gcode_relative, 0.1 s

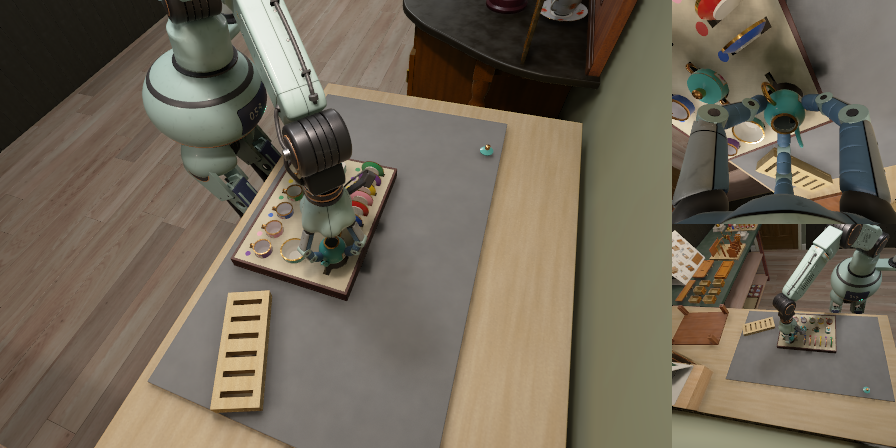R 458 -402 74, -2 1 -100, 50 -86 -1, 45, tips 0 -30 147, 27 16 146, -27 15 146. Base. Camera 658 -758 682, -28 53 -80, 93 36 -8

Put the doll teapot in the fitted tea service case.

G91 G1 X-0.1 Y-0.1 Z-2.4 A0.0 B0.0 C0.0 S30.2
